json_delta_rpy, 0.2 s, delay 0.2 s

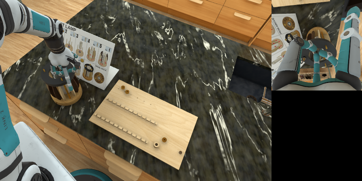R 436 375 246, 0 0 -100, -71 70 0, 12, tips 0 -13 132, 105 -34 136, 9 11 132, -9 12 132, -100 -32 139. Base. Camera 205 -214 954, 45 32 -83, 66 -75 7

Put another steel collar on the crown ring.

{"arm": {"position": {"x": -18.7, "y": 34.1, "z": 4.2}, "rotation": {"roll": 0.1, "pitch": 0.0, "yaw": 2.4}, "grip": 0.00}}
